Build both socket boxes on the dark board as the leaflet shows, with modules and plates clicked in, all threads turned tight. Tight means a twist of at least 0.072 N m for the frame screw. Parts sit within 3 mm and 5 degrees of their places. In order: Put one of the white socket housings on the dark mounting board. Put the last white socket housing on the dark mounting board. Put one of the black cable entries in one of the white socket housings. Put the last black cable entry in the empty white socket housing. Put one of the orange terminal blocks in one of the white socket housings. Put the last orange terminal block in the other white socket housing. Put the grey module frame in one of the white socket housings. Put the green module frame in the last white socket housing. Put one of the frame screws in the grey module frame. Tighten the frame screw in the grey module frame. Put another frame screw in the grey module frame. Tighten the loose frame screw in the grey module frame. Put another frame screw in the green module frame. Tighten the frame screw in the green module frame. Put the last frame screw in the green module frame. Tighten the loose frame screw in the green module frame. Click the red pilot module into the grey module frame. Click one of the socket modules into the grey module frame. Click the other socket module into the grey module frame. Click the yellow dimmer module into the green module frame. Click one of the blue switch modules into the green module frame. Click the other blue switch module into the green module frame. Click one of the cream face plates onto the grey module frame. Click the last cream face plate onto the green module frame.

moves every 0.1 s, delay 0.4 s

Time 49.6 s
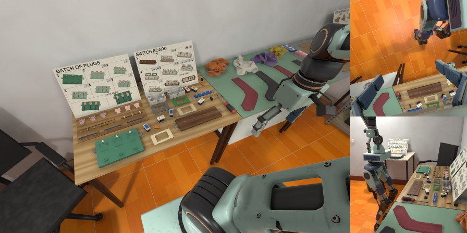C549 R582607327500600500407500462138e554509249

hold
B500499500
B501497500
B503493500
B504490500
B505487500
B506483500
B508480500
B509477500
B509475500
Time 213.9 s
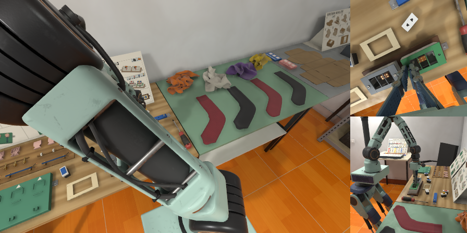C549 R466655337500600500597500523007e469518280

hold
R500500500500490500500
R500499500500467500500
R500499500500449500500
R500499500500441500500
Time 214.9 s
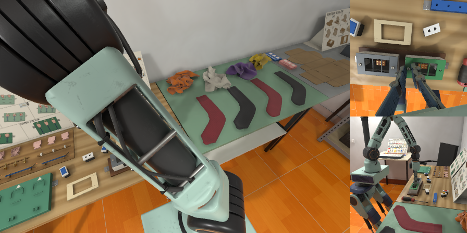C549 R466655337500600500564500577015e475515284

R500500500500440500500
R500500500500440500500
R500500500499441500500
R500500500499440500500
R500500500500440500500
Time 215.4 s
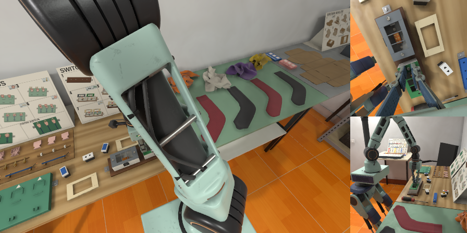C549 R466655337501600500458500591015e483512290

R500500499500441500500
R500500500500441500500
R500500501500440500500
R501500500499440500500
R500500500499441500500
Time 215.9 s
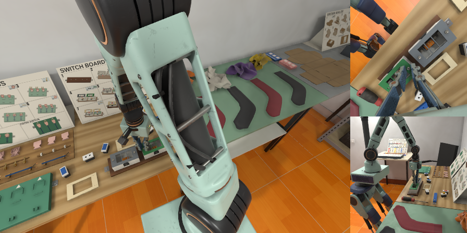C549 R466655337501600500400501501015e490511296

R500500500500441500500
R500500500500440500500
R500500500500440500500
R500500500500441500500
R500500500500440500500
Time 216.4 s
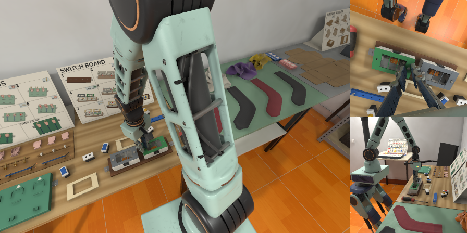C549 R466655337501600500455500411015e497511301

R500500500500440500500
R500500500500440500500
R500500500500441500500
R500500500500440500500
R500501500500440500500
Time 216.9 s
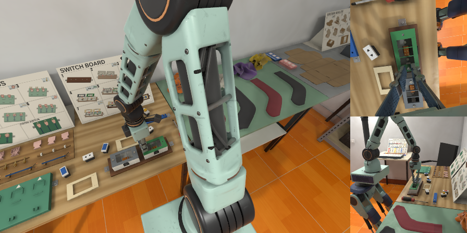C549 R466655337500600500570500428015e505512308

R500501500500441500500
R500501500500441500500e513506513
R500501500500441500500
R500501499499450500500e520511518
R500500500499473500500
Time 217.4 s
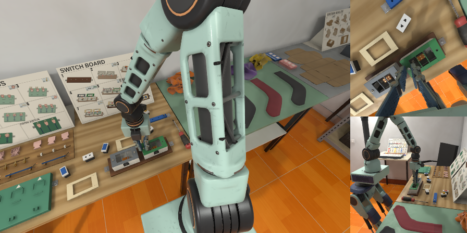C549 R466655337500600500598500520015e511514313

R500500501500492500500
hold
hold
R501500500500500500484
hold
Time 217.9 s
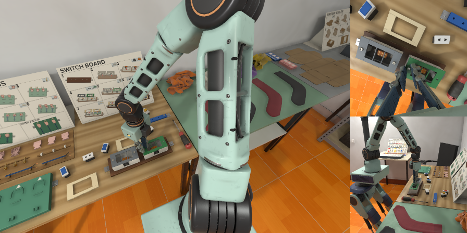C550 R466655337500600500544500590015e519518320

R500500500
hold
hold
hold
R500500500500510500500
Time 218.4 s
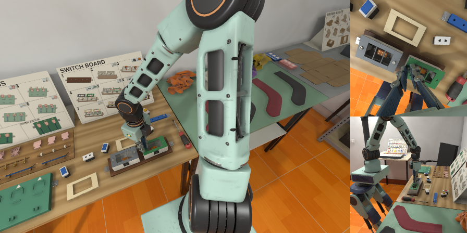C549 R466655337500600500543500590008e519518320

R500500500500532500500
R500500500500551500500
R500500500500559500500
R500500500500560500500
R500500500500560500500
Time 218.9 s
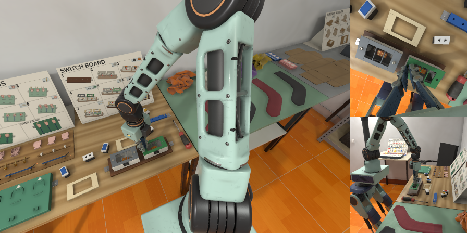C549 R466655337500600500548500588007e519518320

R500500500500559500500
R500500500500560500500
R500500500500559499500
R500500499500559499500
R500500500500560500500
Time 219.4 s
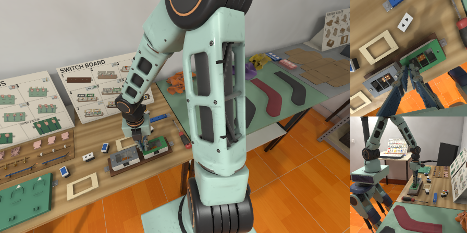C549 R466655337500600500600500502007e511514313

R500500500500559500500
R500500500500559500500
R500500500500560500500
R500500500500559500500
R500500500500559500500
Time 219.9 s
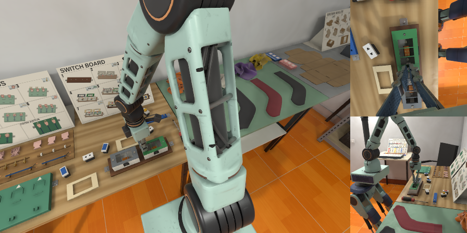C549 R466655337500600500545500411007e503512307

R500500500500560500500
R500500499500559500500
R500500499500560500500
R500500499499560500500
R500500500499560500500
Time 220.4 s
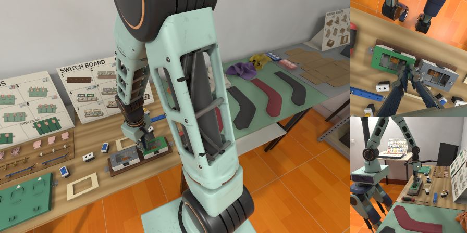C549 R466655337500600500439500421007e497511301

R500500500500560500500
R500500500500560500500
R501500500500560500500
R501500500500560499500
R501500499500560499500
